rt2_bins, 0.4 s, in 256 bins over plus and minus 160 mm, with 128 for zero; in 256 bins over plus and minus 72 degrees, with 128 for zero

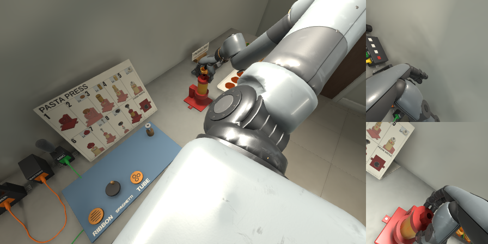R 346 -632 188, 1 1 -100, 98 -19 0, 52, tips 16 12 124, 27 81 125, 6 80 125, -14 43 57. L 474 281 495, 50 -87 4, -82 -45 36, 96, tips 17 13 122, 29 -106 123, 6 -107 125, -18 -107 121. Base. Head -56 55. Camera 90 -59 681, 32 -47 -82, -83 -56 0

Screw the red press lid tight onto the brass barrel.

0 127 128 129 129 128 120 156 129 127 128 128 128 128 128 129 128 128 128 128 128 128 128 128 128 128 0 128 128 128 128 128 128 128 128 128 128 128 128 128 128 128 128 128
